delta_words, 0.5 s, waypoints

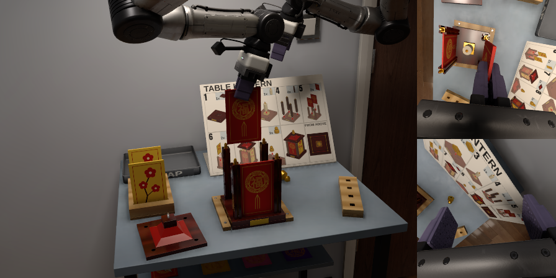R 213 224 1298, -25 94 24, 35 -14 92, 94. L 68 279 1013, -35 93 -7, -18 1 98, 3. Base. Camera 593, -2 36 93, 100 6 0

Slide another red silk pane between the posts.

R right 0 L right 1 down 107 tipaway 0 close 3 B500500500
